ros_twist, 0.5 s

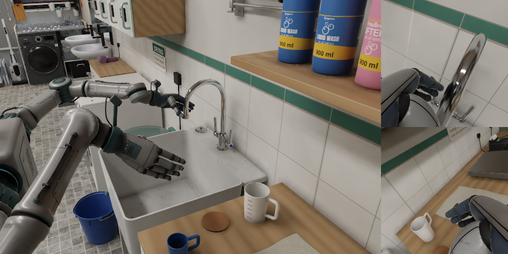R 491 -237 1187, 67 48 -57, 47 -86 -18, 93, tips 15 -10 122, 21 103 119, 4 105 123, -13 105 119, -28 102 98. L 722 201 1099, 61 -56 -56, -68 -74 1, 93, tips 15 10 121, 21 -103 119, 4 -104 123, -12 -103 120, -29 -101 99. Camera 310 -896 1593, 32 84 -44, 93 -37 -3

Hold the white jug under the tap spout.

right_twist: {linear: {x: 0.150, y: -0.019, z: -0.174}, angular: {x: -0.14, y: -0.14, z: -0.41}}
right_gripper: {position: 0.093}
right_thumb: {thumb_x: 0.000, thumb_y: 0.000, thumb_z: 0.000}
right_index: {index_x: 0.000, index_y: 0.000, index_z: 0.000}
right_middle: {middle_x: 0.000, middle_y: 0.000, middle_z: 0.000}
right_ring: {ring_x: 0.000, ring_y: 0.000, ring_z: 0.000}
right_little: {little_x: 0.000, little_y: 0.000, little_z: 0.000}
left_twist: {linear: {x: -0.069, y: 0.024, z: 0.035}, angular: {x: 0.14, y: -0.02, z: -0.06}}
left_gripper: {position: 0.093}
left_thumb: {thumb_x: 0.000, thumb_y: 0.000, thumb_z: 0.000}
left_index: {index_x: 0.000, index_y: 0.000, index_z: 0.000}
left_middle: {middle_x: 0.000, middle_y: 0.000, middle_z: 0.000}
left_ring: {ring_x: 0.000, ring_y: -0.003, ring_z: -0.002}
left_little: {little_x: 0.002, little_y: 0.000, little_z: 0.000}
